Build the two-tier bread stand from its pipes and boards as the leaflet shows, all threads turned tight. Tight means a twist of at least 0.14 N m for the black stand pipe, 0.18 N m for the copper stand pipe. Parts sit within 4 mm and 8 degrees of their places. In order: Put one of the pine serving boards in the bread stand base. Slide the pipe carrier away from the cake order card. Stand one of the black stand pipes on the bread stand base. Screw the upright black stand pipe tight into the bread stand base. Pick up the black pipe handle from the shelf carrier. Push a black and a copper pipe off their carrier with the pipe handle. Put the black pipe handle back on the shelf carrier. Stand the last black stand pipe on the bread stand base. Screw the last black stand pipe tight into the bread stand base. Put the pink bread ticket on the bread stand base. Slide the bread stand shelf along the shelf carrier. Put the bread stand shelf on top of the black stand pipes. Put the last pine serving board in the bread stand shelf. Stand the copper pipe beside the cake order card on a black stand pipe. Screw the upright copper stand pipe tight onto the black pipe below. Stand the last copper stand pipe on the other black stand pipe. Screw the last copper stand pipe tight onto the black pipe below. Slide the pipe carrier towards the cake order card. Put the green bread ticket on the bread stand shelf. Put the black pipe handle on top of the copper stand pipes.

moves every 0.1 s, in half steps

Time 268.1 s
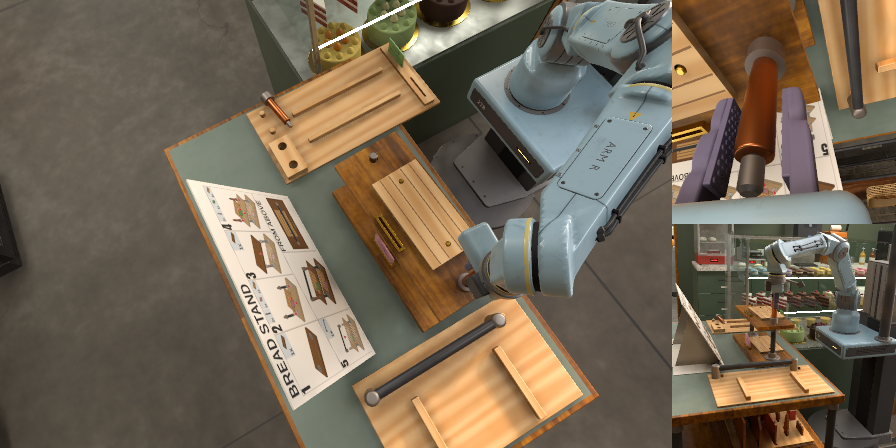C571 R552656275501600499547499412029e600601340

R506500508500406500500
R502500510500438500500
R500500504500478500471
R498500501500496500500
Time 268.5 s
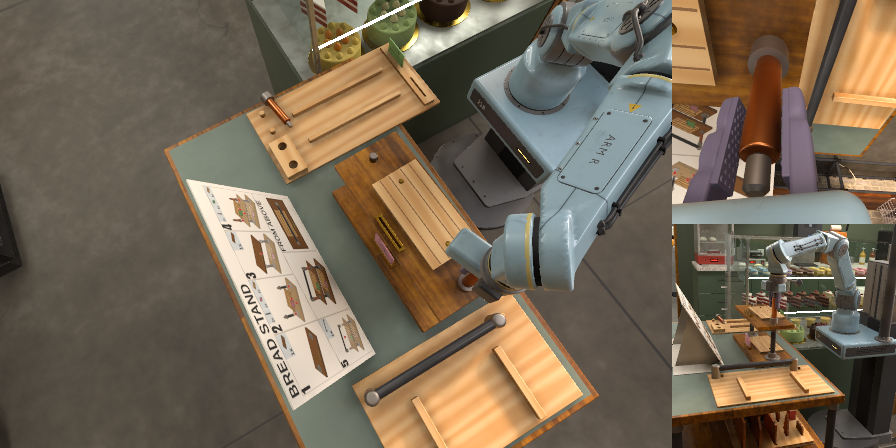C571 R552656276501600499576499435022e599598343

hold
hold
R501500497500506500500
R500500496500540500500
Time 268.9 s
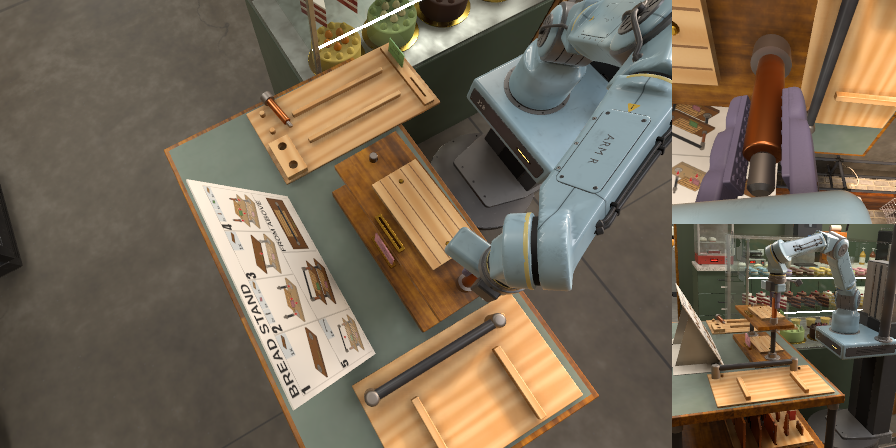C571 R552656276501600499573499431020e599598343

R498500495500580500500
R495500494500600500500
R494500496500602500500
R494500496500604500500
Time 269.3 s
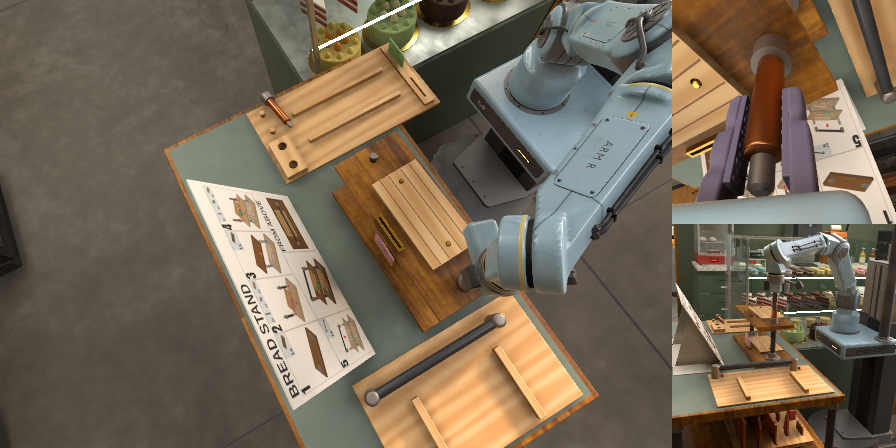C571 R550656276501600499508499400020e600601340

R493500499500604500500
R494500501500604500500
R495500502500602500500
R495500504500602500500
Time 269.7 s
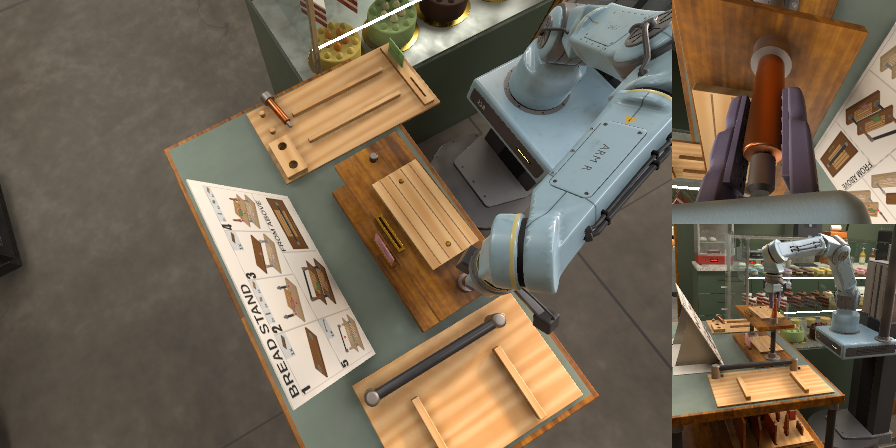C571 R548656276501600499436500424020e601602338

R498500505500604500500
R498500505500604500500
R501500506500606500500
R501500506500602500500
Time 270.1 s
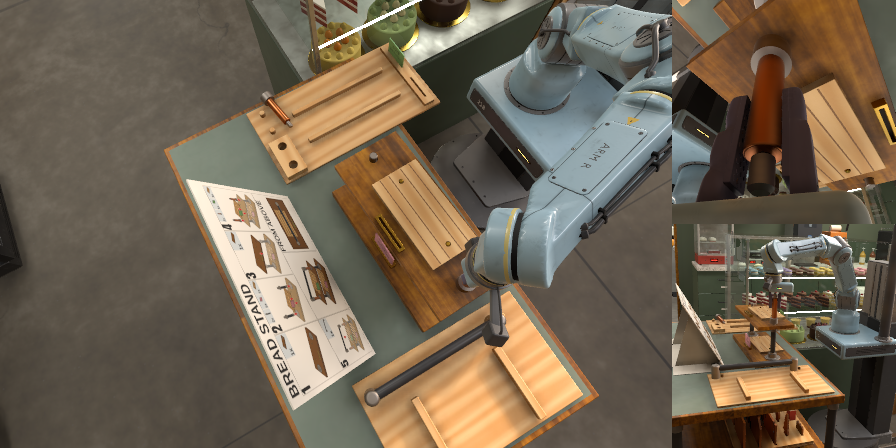C571 R547656278500600499402500481020e603603337

R503500507500604500500
R505500506500604500500
R507500506500606500500
R509500505500604500500
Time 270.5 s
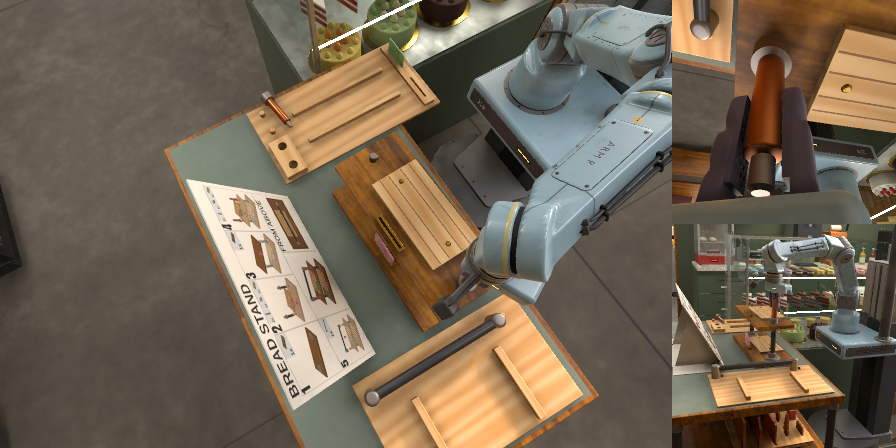C571 R548656279500600499417501555020e606603336

R511500504500604500500
R510500502500602500500e524508489
R512500501500598500500e525512487
R513500499500598500500e520510491
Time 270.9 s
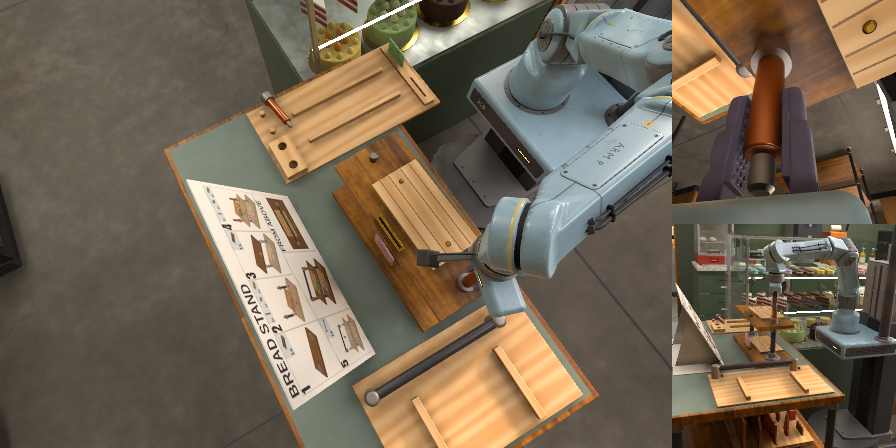C571 R549657281500600499488501599020e610605335

R512500497500600500500
R511500495500598500500
R511500495500596500500
R510500493500598500500
